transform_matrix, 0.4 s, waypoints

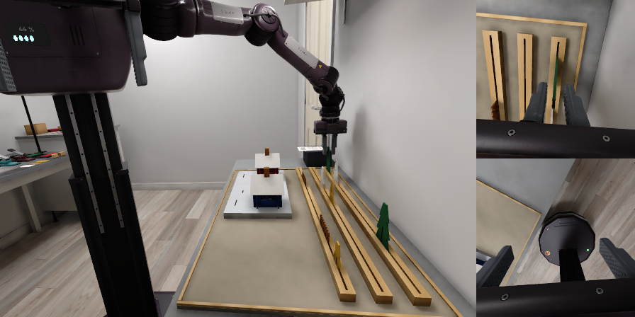R 438 69 378, 0 0 -100, 0 -100 0, 110. L 115 796 109, 0 0 -100, 56 83 0, 21. Base. Camera 739 104 349, -87 41 -27, 45 89 -7
right matrix: 1.000 0.000 -0.002 0.438 0.000 -1.000 -0.002 0.069 -0.002 0.002 -1.000 0.378; gripper: 0.110
left matrix: -0.832 0.555 0.000 0.115 0.555 0.832 0.004 0.796 0.002 0.003 -1.000 0.109; gripper: 0.021
base: 0.000 0.000 0.000

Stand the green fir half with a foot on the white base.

right matrix: 1.000 0.000 -0.001 0.438 0.000 -1.000 -0.001 0.069 -0.001 0.001 -1.000 0.378
left matrix: -0.832 0.555 0.000 0.115 0.555 0.832 0.004 0.797 0.002 0.004 -1.000 0.109; gripper: 0.000
